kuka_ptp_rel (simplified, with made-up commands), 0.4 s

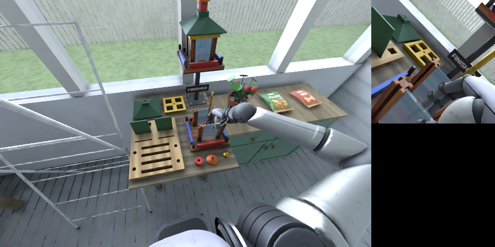R joints 120 85 52 120 -110 -43 43, 476 -244 943, 4 18 -98, 100 7 5, 17, tips 13 24 105, 20 54 105, 5 54 105, -8 34 55. Torso joints 773. Base. Head -15 51. Camera 124 -23 1440, 61 -17 -78, -27 -96 0

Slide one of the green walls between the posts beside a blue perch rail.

PTP_REL {A1 4.93, A2 3.37, A3 3.41, A4 6.03, A5 2.58, A6 -8.67, A7 0.73}
GRIP(16.7)
